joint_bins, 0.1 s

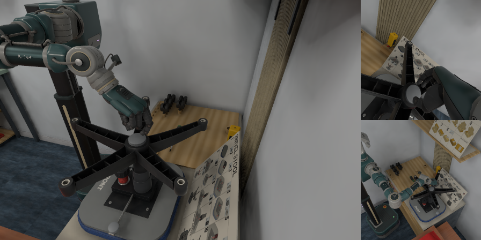R joints 81 102 -84 108 77 -51 22, 436 -500 1074, 0 -1 -100, 98 -19 0, 33, tips 16 22 124, 24 71 125, 6 70 125, -10 41 66, -22 39 60. Torso joints 783. Base. Camera 591 -955 1429, -5 82 -57, 100 7 2

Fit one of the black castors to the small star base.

127 126 131 138 121 123 141 160 128 126 128 128 130 128 128 131 128 128 128 128 128 128 128 128 128 128 128
